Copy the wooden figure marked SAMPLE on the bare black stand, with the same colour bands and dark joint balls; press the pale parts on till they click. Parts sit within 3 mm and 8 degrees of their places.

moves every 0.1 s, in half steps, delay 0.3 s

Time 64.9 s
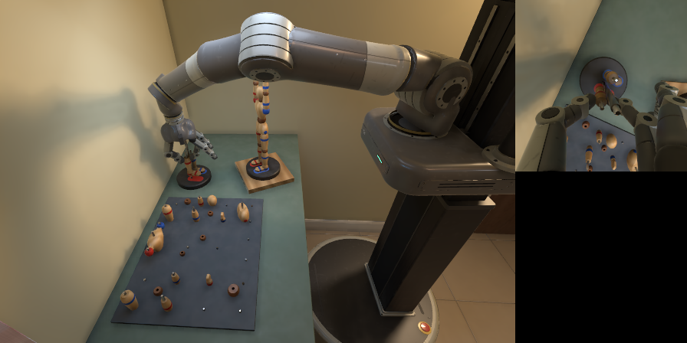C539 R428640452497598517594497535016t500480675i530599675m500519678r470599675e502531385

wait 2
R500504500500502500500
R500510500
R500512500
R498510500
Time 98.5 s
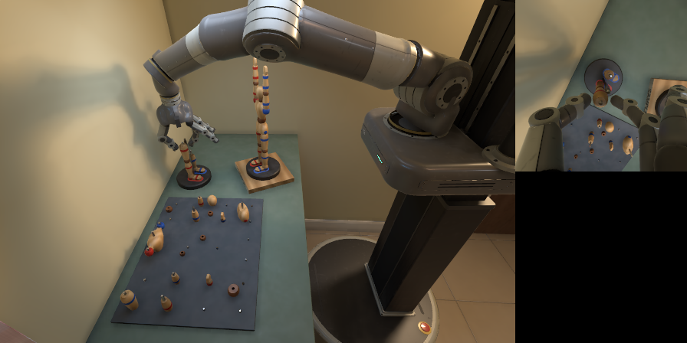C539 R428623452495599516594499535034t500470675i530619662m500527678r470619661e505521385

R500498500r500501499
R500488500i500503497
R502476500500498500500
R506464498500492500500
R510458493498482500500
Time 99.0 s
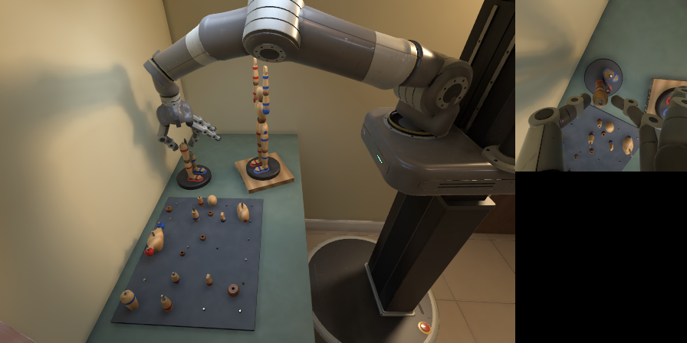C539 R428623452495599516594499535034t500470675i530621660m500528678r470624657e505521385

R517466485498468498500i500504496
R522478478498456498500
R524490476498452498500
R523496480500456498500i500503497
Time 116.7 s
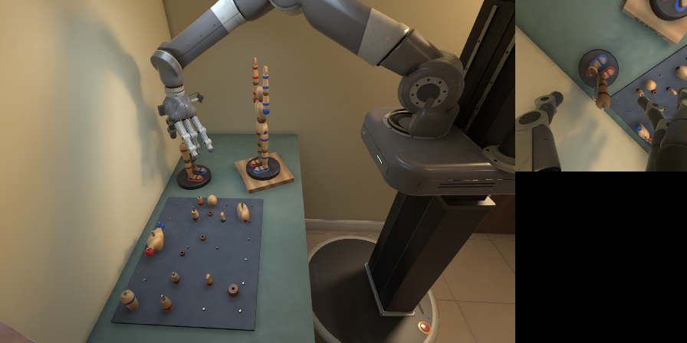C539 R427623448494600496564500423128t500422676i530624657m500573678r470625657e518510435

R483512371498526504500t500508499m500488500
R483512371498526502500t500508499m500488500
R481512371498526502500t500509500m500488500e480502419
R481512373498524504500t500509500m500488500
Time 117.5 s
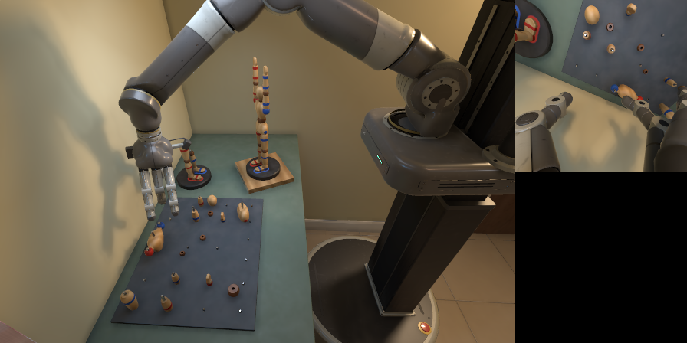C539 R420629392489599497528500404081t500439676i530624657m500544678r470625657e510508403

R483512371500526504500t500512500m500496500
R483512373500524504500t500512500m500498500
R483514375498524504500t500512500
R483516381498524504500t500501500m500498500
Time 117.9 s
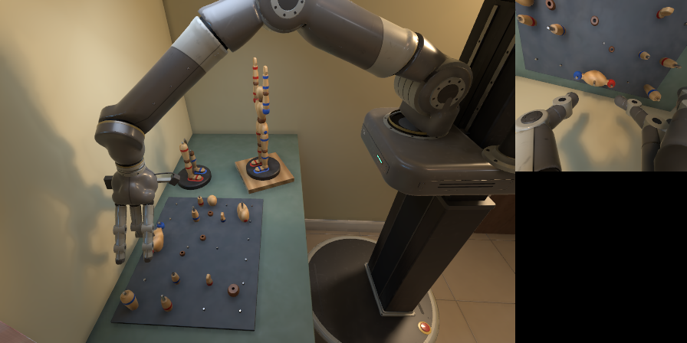C539 R417632366486599499510500401061t500449676i530624657m500534678r470625657e508513389

R487520405500518504500t500502499i500498502m500494498r500497502
R491524432500512504500t500504500i500501500m500501500r500499500
R493524462498508502500m500502500r500501499
R495518486t500505500m500503501
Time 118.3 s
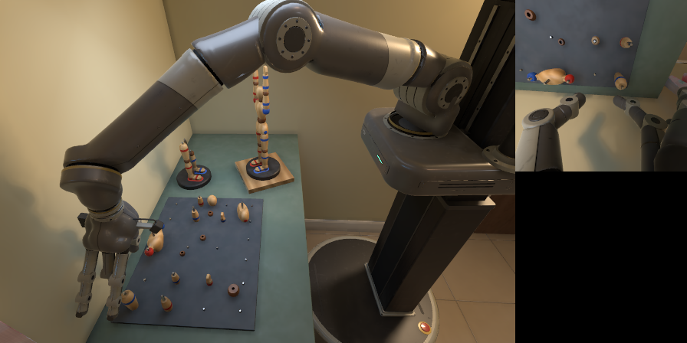C539 R413635336484599502489500401048t500460676i530624657m500531678r470625657e507528367

R500512498t500501500i500499501m500498500r500501500
Rt500503499i500496503m500493499r500496503
Rt500502500i500499500m500501500r500499501
Ri500501499
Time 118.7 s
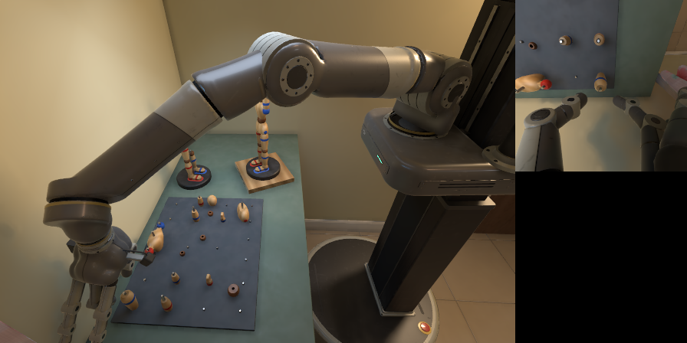C539 R412640329483599503484500401044t500464676i530625656m500531678r470625656e507534363

Rm500504501
R498508502
R498524502
R500536502
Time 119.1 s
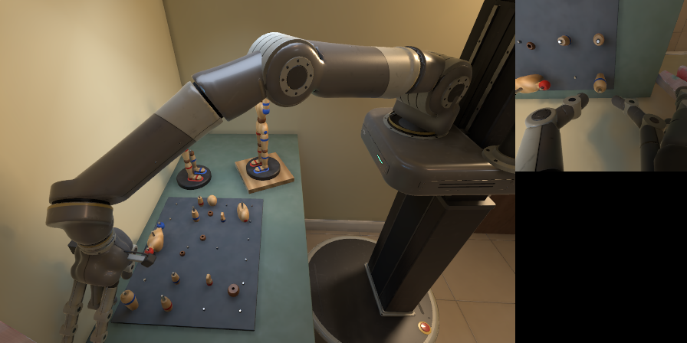C539 R412640329483599502484500401041t500466676i530624657m500531678r470624657e507533363

R500540502
R500536502t500505500m500494500
R500526502
R500512500t500505500m500494500
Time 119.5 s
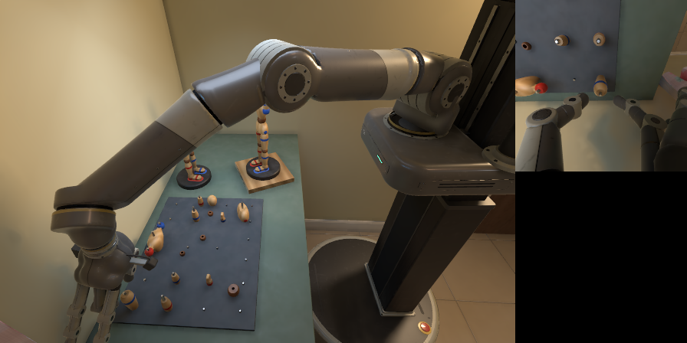C539 R412646329483599502484500401042t500466676i530625657m500532678r470624657e506538363

R500504500t500505500m500494500
Rt500505500m500494500
Rt500505500m500494500
Rt500505500m500494500
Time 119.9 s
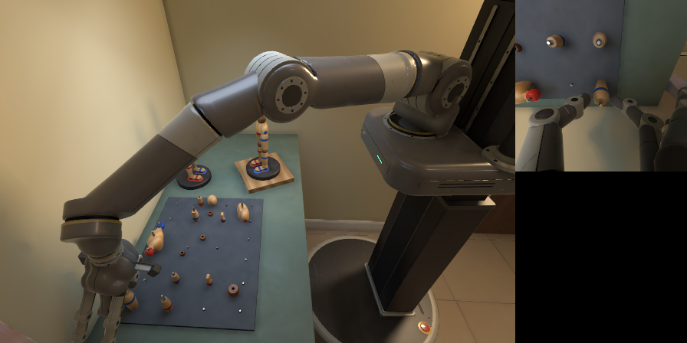C539 R412651329483599502484500401031t500471676i530625657m500526678r470624657e506541363

Rt500503499i500499501m500493498
R500496500t500512496i500494505m500480492r500494505
R500490500t500520492i500493506m500469485r500493506
R500478500t500522491i500492506m500466483r500492506
R502466500t500523490i500492506m500466483r500492506
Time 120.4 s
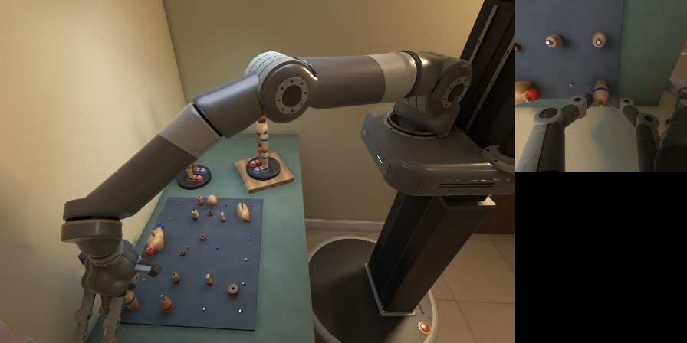C539 R412651329483599502484500401023t500475676i530624657m500521679r470624657e506540363

R500468500i500492506r500492506
R500484500i500492505r500492505
Rt500522491i500492505r500492505
Ri500492505r500492505
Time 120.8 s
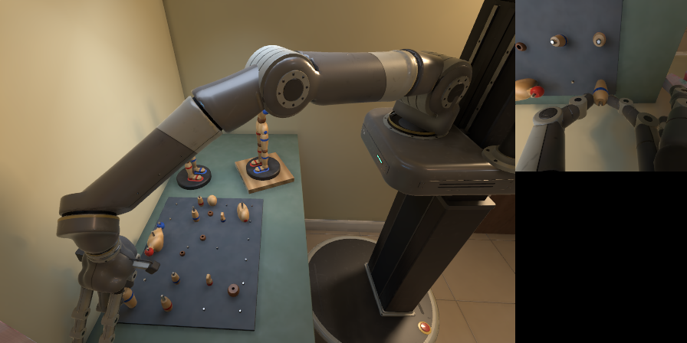C539 R412645329483598502484499401020t500476675i530615665m500520678r470614665e506536363

Ri500492505r500492505
Ri500492505r500492505
Ri500493504r500493503
R502500502
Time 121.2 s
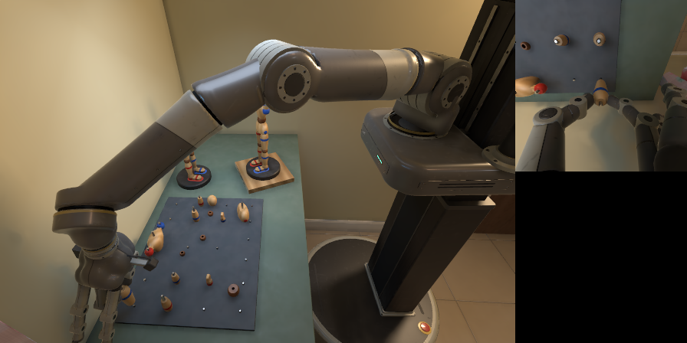C539 R412644329483598502484500401020t500476675i530605671m500520678r470605671e506536363

hold
Rr500498501
hold
hold
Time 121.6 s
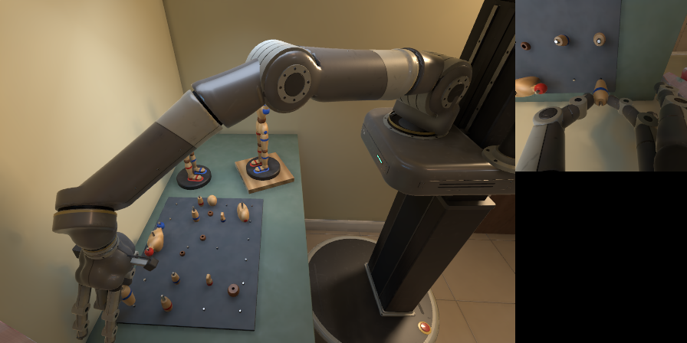C539 R412645329483599502484500401020t500476675i530597676m500520678r470596675e506536363

R500488500
R500474500
R505458508500506500500
R513448517502516500500
R522446530500532500500
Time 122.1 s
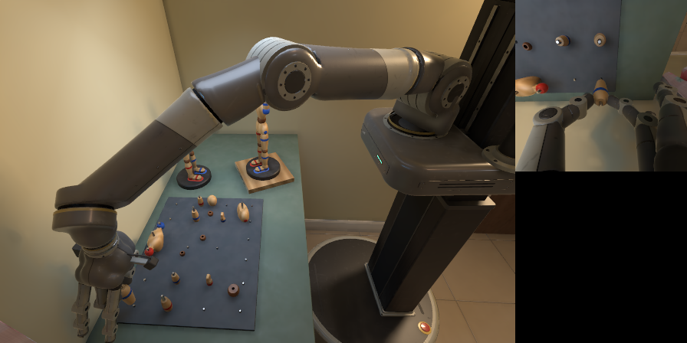C539 R412642329483598502484500401020t500476675i530597676m500520678r470595676e507534364

R531452542500546500500
R538458551500556498500
R540462555500560498500
R540464559502562498500
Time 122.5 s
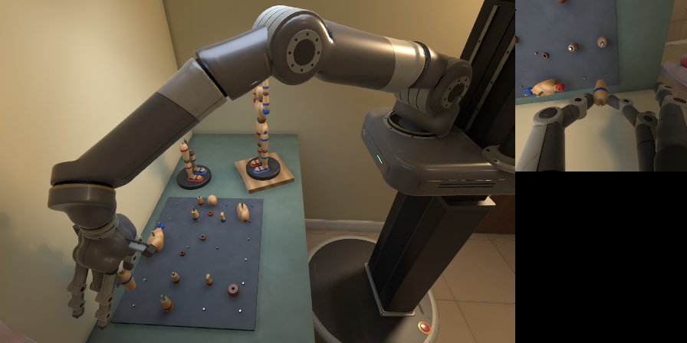C539 R416631336483598506462499408020t500476675i530597676m500520678r470595676e511520364

R540464559502562498500
R540464557500562500500
R542464557500562498500
R542464559502562498500
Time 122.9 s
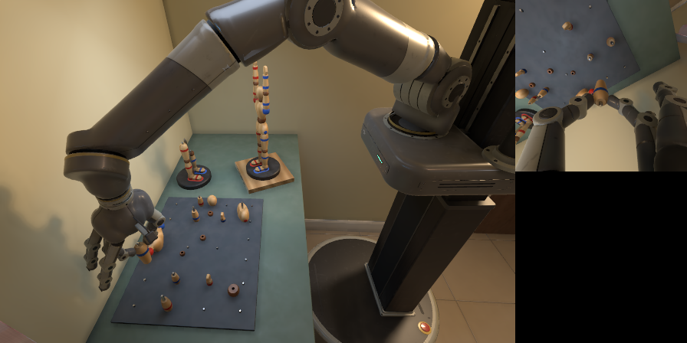C539 R425623349488598513424499435020t500476675i530597676m500520678r470595676e517508365

R540464559502562498500
R540464559500562498500
R540464559500562498500
R540464559500562498500
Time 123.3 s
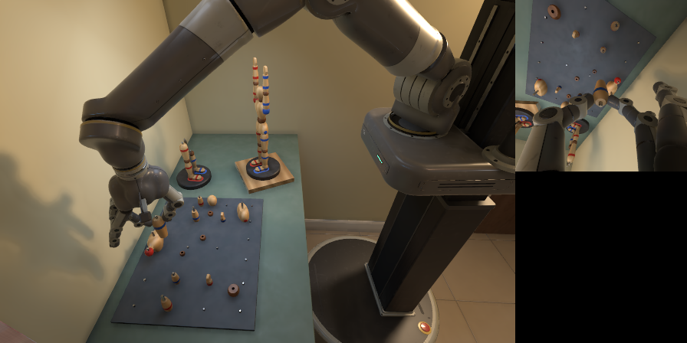C539 R434615362495598517403499477020t500476675i530597676m500520678r470595676e523499366

R540464559502562498500e522476502
R540464559502562498500
R540466559500560498500
R541464561500560498500
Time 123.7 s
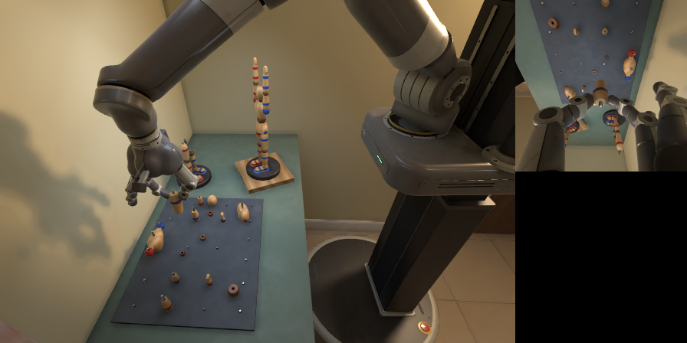C539 R443607375503599517403499525020t500476675i530597676m500520678r470595676e528492368

R539464561500562498500
R534468560502562498500
R527472562502562498500
R509480568500562500500
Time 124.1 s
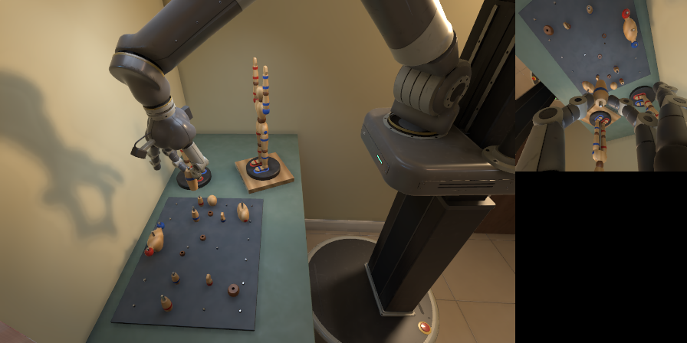C539 R452599388511599513426500567020t500476675i530597676m500520678r470595676e533486372

R491488573500560500500
R477496576500560498500
R471500576500562498500
R469500576500562500500
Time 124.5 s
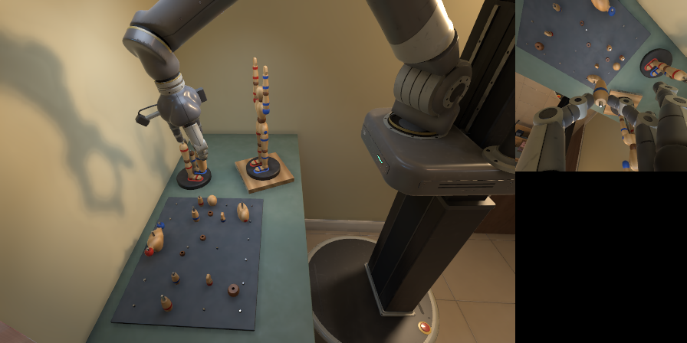C539 R455594403515599507465499594020t500476675i530597676m500520678r470595676e531486376

R470500578500562500500
R469500576500562500500
R468500577500562502500
R469500576500560502500
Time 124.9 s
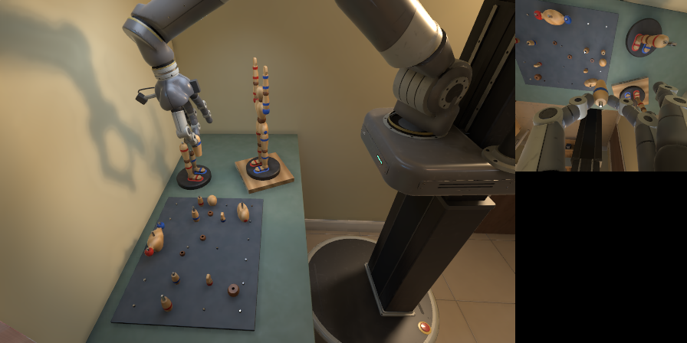C539 R448594420518598498513499599020t500476675i530597676m500520678r470595676e521494384

R472500578500560500500
R470500578500562500500
R469502576500562502500
R471500576502562502500
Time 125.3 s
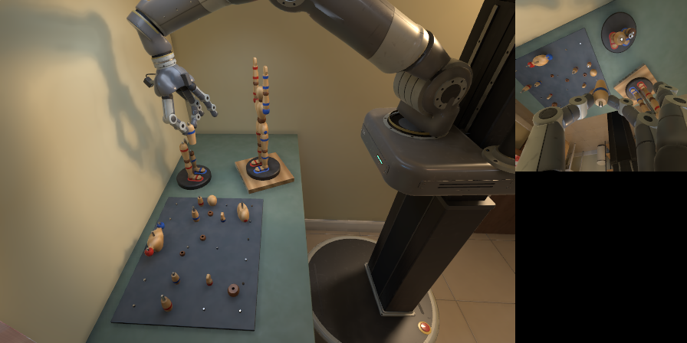C539 R441594437516598490557499582020t500476675i530597676m500520678r470595676e513504394

R471500574502560502500
R473506568500556502500
R476516560500548502500
R483532543500534502500
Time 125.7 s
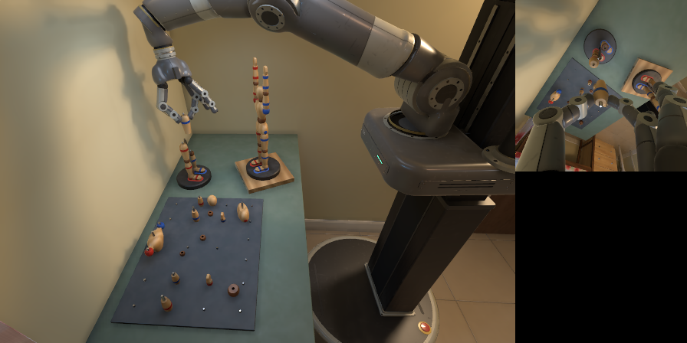C539 R434594453510598485589498546020t500476675i530597676m500520678r470595676e508514407

R490548525500520502500
R495562510500510502500
R498568504
R500568500
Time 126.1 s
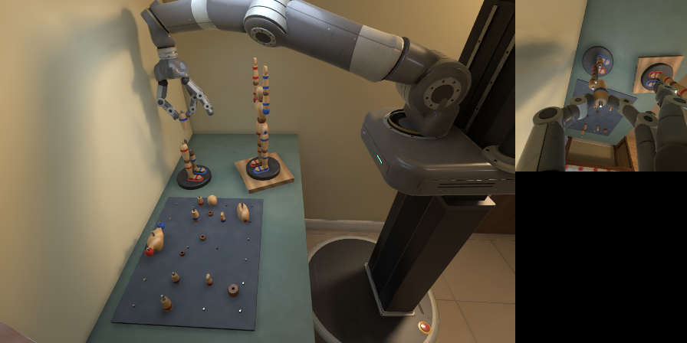C539 R430601463505598483598498520020t500476675i530597676m500520678r470595676e505523416

R500560498
R500542500
R500526500
R502512500
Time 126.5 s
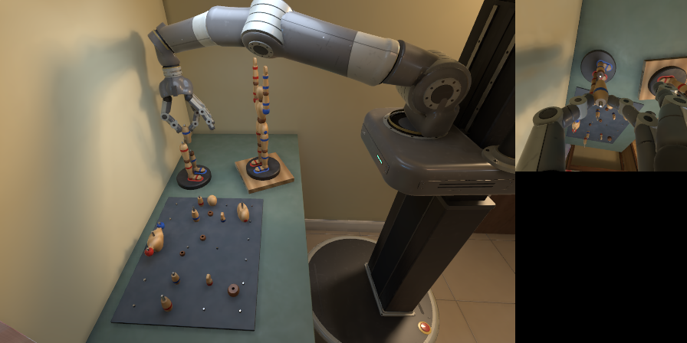C539 R430616463504598482598499519020t500476675i530597676m500520678r470595676e504529416

hold
R500498500
hold
hold
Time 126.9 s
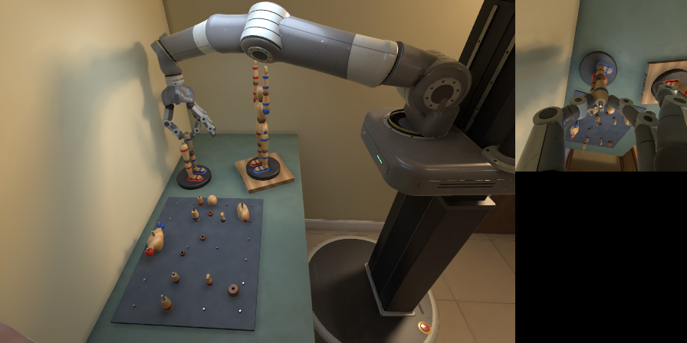C539 R430619463504598483598499519020t500476675i530597676m500520678r470595676e503530416

hold
R498504500
R498510502500500498500
R498514502
R500512502
R500510500
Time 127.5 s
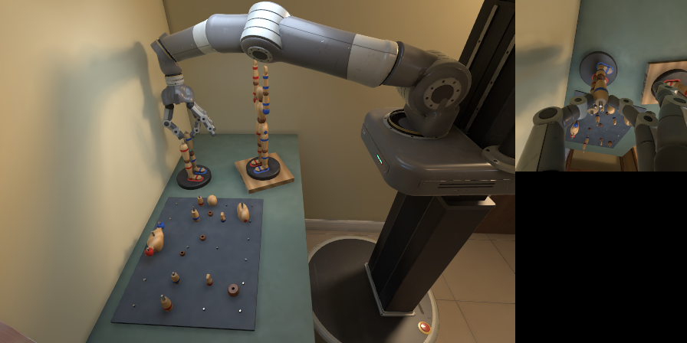C539 R429620463504598483598499519020t500476675i530597676m500520678r470595676e503532417

R500510498e496510494
hold
R500502500
hold
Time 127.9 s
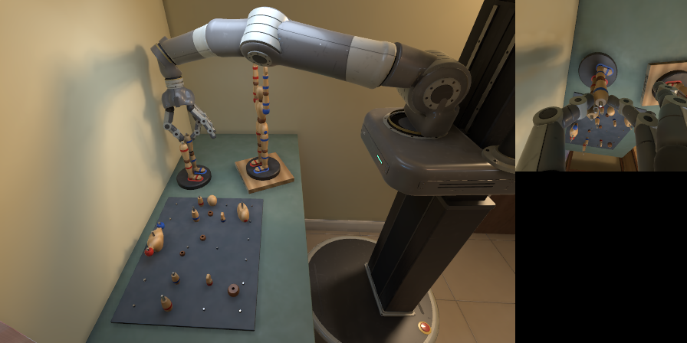C539 R429623464505598483598498519020t500476675i530597676m500520678r470595676e502534417

hold
R500504500
R500510500
R500512500
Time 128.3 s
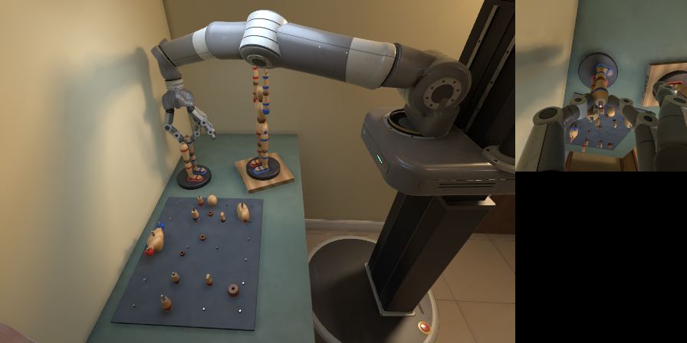C539 R429623464505598483598498519020t500476675i530597676m500520678r470595676e502534416

R500516500
R500520500
R502522500
R502522500
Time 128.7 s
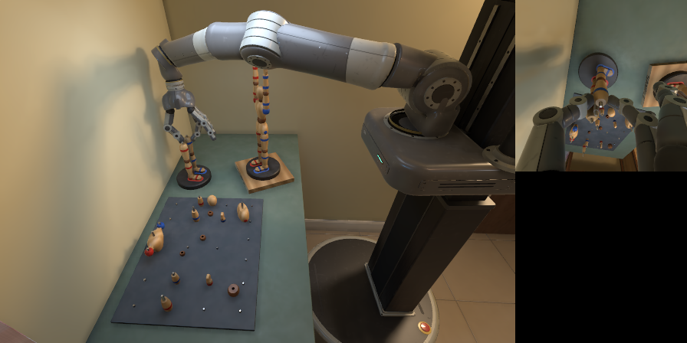C539 R429624464505598483598499519020t500477675i530597676m500520678r470595676e502535417

R502520500t500519493i500499500m500469486
R500508500t500516495m500473489r500499500
R500498500t500514496i500499500m500477491
R500496500t500512496i500498500m500480492
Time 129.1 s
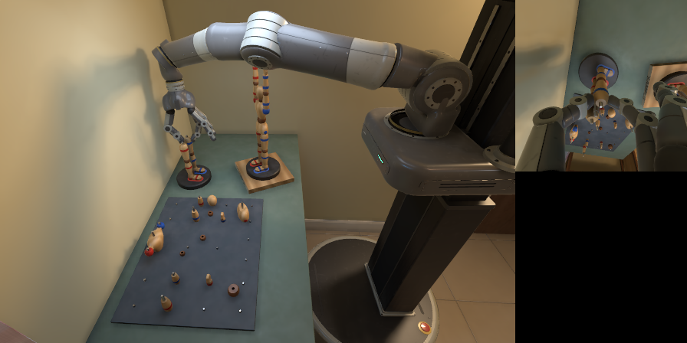C539 R429624463504598483598499519020t500477675i530597676m500520678r470595676e502535417

Rt500511496m500482493
Rt500509497m500485494
Rt500508498m500487496
Rt500505498m500490497
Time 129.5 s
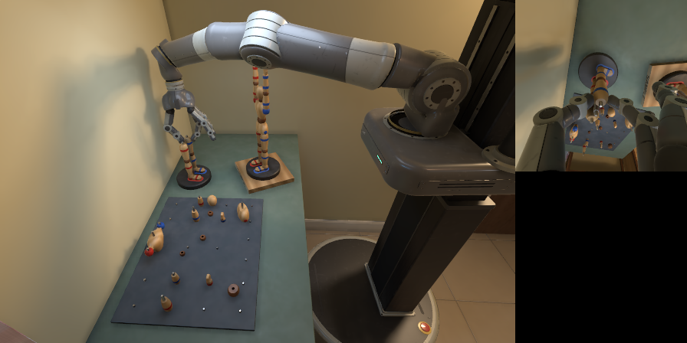C539 R429624463505598483598498519021t500476676i530594676m500521678r470594676e502534416

Rt500502499m500496499
Rt500499500m500500499
Rt500498500m500502500
Rt500497500m500503500
Rt500496500m500504500
Rt500496500i500514493m500505500r500514493
Rt500498500i500517491r500520489
Rt500499500i500521488
Ri500515490r500515490
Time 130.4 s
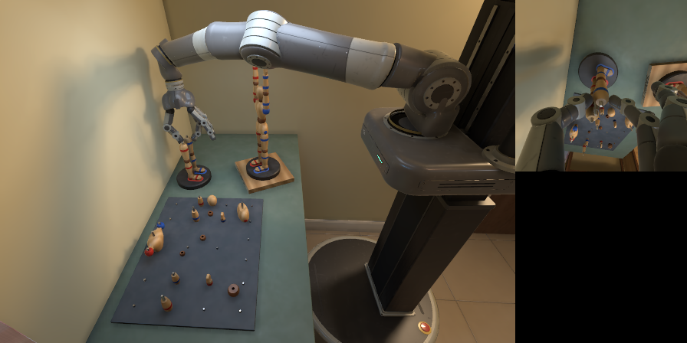C539 R429623464505598483598498519030t500472676i530594676m500525679r470594676e502534417

R500498500i500512491r500512491
R500490500i500509493r500510492
R502476500
R502458500r500503497
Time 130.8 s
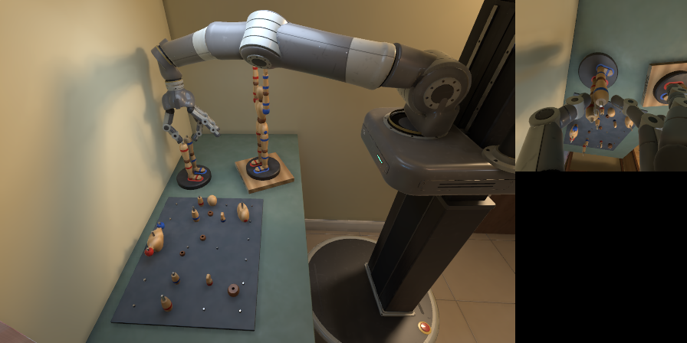C539 R429623464505598483598498519034t500470676i530617663m500528679r470616664e502534417

R504446496t500496500m500503499
R515448483502500500500t500491500m500508499r500501499
R528466468502498500500t500492500
R540490449504498502500
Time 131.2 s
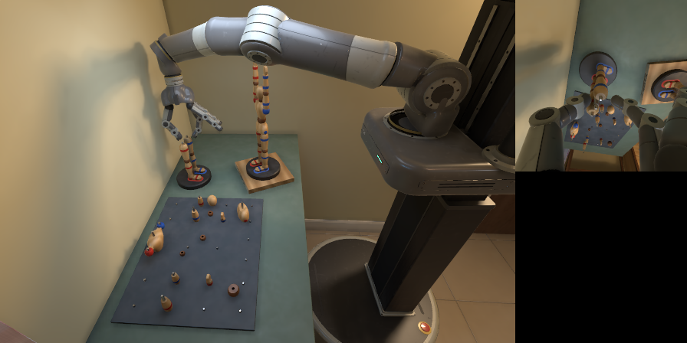C539 R429617463505598483598499519034t500470676i530625657m500528679r470624657e503529416

R553514436506498500500
R565526423506496500500
R572534415508496501500
R576538410508498501500e532460393
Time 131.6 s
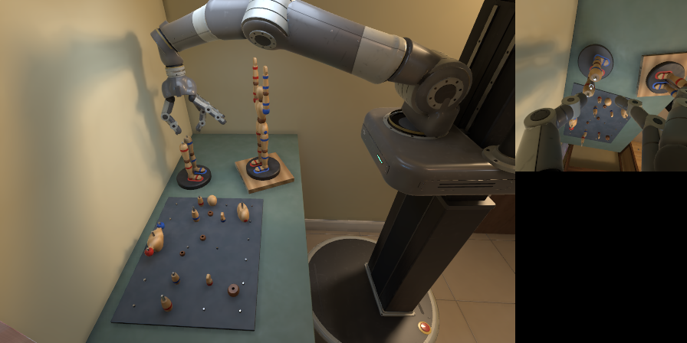C539 R437611455503599485598500519050t500462676i530625657m500536678r470625657e506516400

R577540408508498499500e537468399
R577542408508496499500
R577540408508496499500
R576538410508498499500
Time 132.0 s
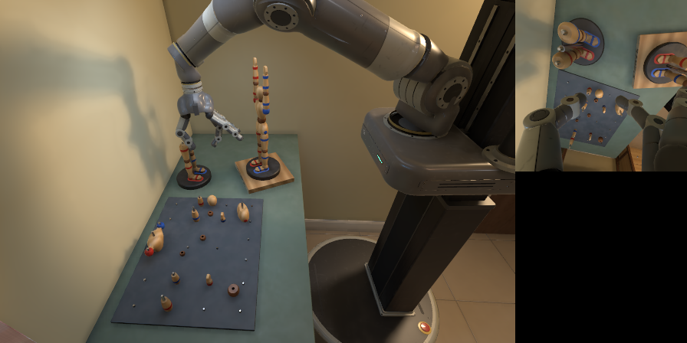C539 R453619437501600490598501522050t500462676i530625657m500536678r470625657e514505378

R574540410508498499500
R566544421506496500500
R554548438504498500500
R535552459504498500500
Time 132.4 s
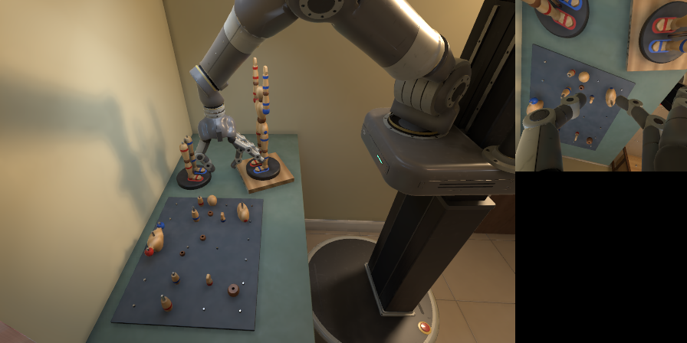C539 R470628417500600496597500524051t500462676i530625657m500536678r470625657e525500360

R518554479
R507544491500500500500
R502530498
R500516500
